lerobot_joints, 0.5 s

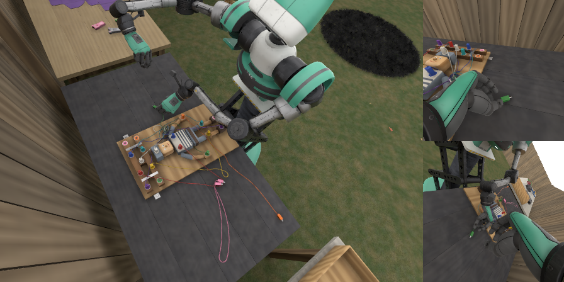R joints 75 72 -60 86 122 -95 -99, 454 -345 224, 19 8 -98, -39 92 0, 11, tips 22 31 124, 21 63 126, 5 50 120, -9 33 67, -20 34 60. L joints 54 -7 -89 79 -2 -78 134, 447 -235 27, 29 -53 -80, -88 -47 0, 8, tips 21 -31 125, 21 -63 125, 5 -44 116, -9 -33 67, -20 -34 60. Torso joints 281. Base. Camera 671 409 928, -34 -33 -88, -83 55 12
{"right_j1.pos": 75.0, "right_j2.pos": 71.8, "right_j3.pos": -60.1, "right_j4.pos": 86.1, "right_j5.pos": 121.8, "right_j6.pos": -95.2, "right_j7.pos": -99.4, "right_grip.pos": 11, "right_thumb_x.pos": 22.1, "right_thumb_y.pos": 30.8, "right_thumb_z.pos": 124.5, "right_index_x.pos": 21.1, "right_index_y.pos": 63.3, "right_index_z.pos": 125.8, "right_middle_x.pos": 4.8, "right_middle_y.pos": 50.4, "right_middle_z.pos": 119.9, "right_ring_x.pos": -9.1, "right_ring_y.pos": 32.6, "right_ring_z.pos": 66.9, "right_little_x.pos": -19.7, "right_little_y.pos": 34.1, "right_little_z.pos": 60.1, "left_j1.pos": 53.5, "left_j2.pos": -7.2, "left_j3.pos": -88.6, "left_j4.pos": 79.1, "left_j5.pos": -1.7, "left_j6.pos": -78.2, "left_j7.pos": 133.6, "left_grip.pos": 8, "left_thumb_x.pos": 21.2, "left_thumb_y.pos": -30.9, "left_thumb_z.pos": 124.9, "left_index_x.pos": 21.3, "left_index_y.pos": -63.2, "left_index_z.pos": 125.1, "left_middle_x.pos": 5.0, "left_middle_y.pos": -44.3, "left_middle_z.pos": 115.6, "left_ring_x.pos": -8.9, "left_ring_y.pos": -32.9, "left_ring_z.pos": 66.9, "left_little_x.pos": -19.7, "left_little_y.pos": -34.5, "left_little_z.pos": 60.2, "t1.pos": 280.6, "forward.pos": 0.0, "left.pos": 0.0, "turn_left.pos": 0.0}

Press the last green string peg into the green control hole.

{"right_j1.pos": 75.0, "right_j2.pos": 71.8, "right_j3.pos": -60.1, "right_j4.pos": 86.2, "right_j5.pos": 121.8, "right_j6.pos": -95.2, "right_j7.pos": -99.3, "right_grip.pos": 12, "right_thumb_x.pos": 22.0, "right_thumb_y.pos": 30.9, "right_thumb_z.pos": 124.5, "right_index_x.pos": 21.1, "right_index_y.pos": 63.3, "right_index_z.pos": 125.8, "right_middle_x.pos": 4.7, "right_middle_y.pos": 50.2, "right_middle_z.pos": 120.3, "right_ring_x.pos": -9.4, "right_ring_y.pos": 32.5, "right_ring_z.pos": 66.8, "right_little_x.pos": -19.1, "right_little_y.pos": 34.2, "right_little_z.pos": 60.2, "left_j1.pos": 52.0, "left_j2.pos": -11.9, "left_j3.pos": -89.4, "left_j4.pos": 69.0, "left_j5.pos": -3.4, "left_j6.pos": -72.4, "left_j7.pos": 134.6, "left_grip.pos": 8, "left_thumb_x.pos": 21.1, "left_thumb_y.pos": -30.7, "left_thumb_z.pos": 124.9, "left_index_x.pos": 21.3, "left_index_y.pos": -63.2, "left_index_z.pos": 125.1, "left_middle_x.pos": 5.1, "left_middle_y.pos": -44.2, "left_middle_z.pos": 115.3, "left_ring_x.pos": -8.8, "left_ring_y.pos": -32.9, "left_ring_z.pos": 67.5, "left_little_x.pos": -19.1, "left_little_y.pos": -34.5, "left_little_z.pos": 60.2, "t1.pos": 280.6, "forward.pos": 0.0, "left.pos": 0.0, "turn_left.pos": 0.0}
